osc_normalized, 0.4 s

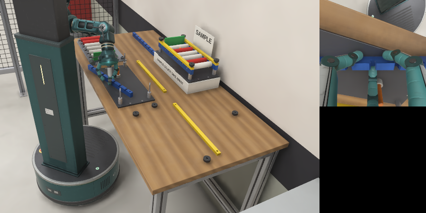R 12 -240 21, 0 0 -100, 83 56 0, 37, tips 0 -31 153, 27 16 153, -15 9 154. Base. Camera -1112 -858 756, 78 24 -57, 33 -94 7

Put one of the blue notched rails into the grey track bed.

[0.000, 0.000, 0.000, 0.000, 0.000, 0.000, 0.77, 0.000, 0.029, -0.009, -0.026, -0.013, -0.008, 0.089, -0.048, -0.036, 0.000, 0.000, 0.000]
